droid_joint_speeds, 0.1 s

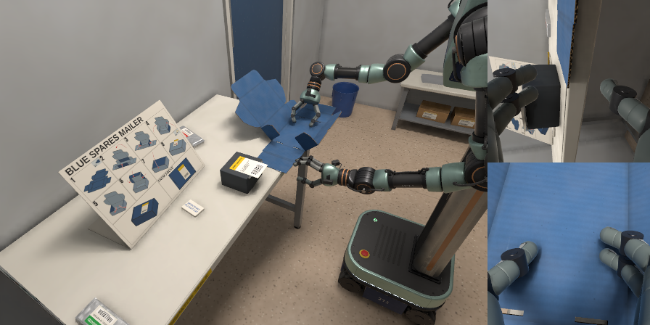R joints 31 -7 55 36 -84 -9, 565 -13 23, -1 67 -74, 99 12 10, 60, tips 0 -39 146, 12 37 147, -12 38 147. L joints -27 7 92 19 15 -11, 453 292 10, 98 5 -18, -18 -1 -98, 61, tips 0 40 146, 12 -38 146, -12 -38 146. Torso joints 761. Base. Camera 176 1077 750, 43 -64 -64, -86 -51 -6

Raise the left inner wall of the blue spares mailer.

[0.00, 0.00, 0.00, 0.00, 0.00, 0.00, 0.52, 0.000, 0.000, 0.000, 0.000, 0.000, 0.000, 0.000, 0.000, 0.000, 0.05, -0.01, -0.04, -0.02, -0.01, 0.01, 0.56, 0.000, -0.045, 0.001, 0.000, 0.042, 0.000, 0.000, 0.043, 0.000, 0.000, 0.000, 0.000, 0.00]
